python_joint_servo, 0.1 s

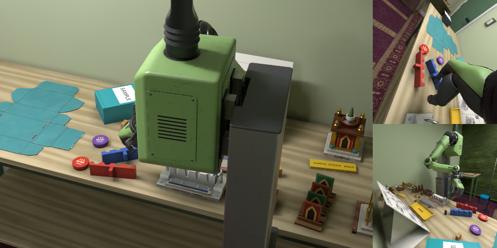R joints -29 39 116 -71 47, 294 -400 109, -22 -20 -95, 87 -48 -10, 22, tips 14 21 124, 15 72 125, 6 44 74, -10 40 66. Torso joints 876. Base. Camera -178 895 1180, 19 -80 -57, -97 -24 1
arm.servo_j([-0.507, 0.685, 2.019, -1.237, 0.820])
arm.gripper.move(0.022)
arm.move_thumb(0.014, 0.021, 0.124)
arm.move_index(0.015, 0.072, 0.125)
arm.move_middle(0.006, 0.044, 0.074)
arm.move_ring(-0.010, 0.040, 0.066)
torso.move(0.876)
base.move(0.000, 0.000, 0.000)

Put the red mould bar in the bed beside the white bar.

arm.servo_j([-0.481, 0.659, 1.972, -1.101, 0.684])
arm.move_thumb(0.015, 0.021, 0.124)
arm.move_index(0.015, 0.073, 0.125)
arm.move_middle(0.006, 0.044, 0.075)
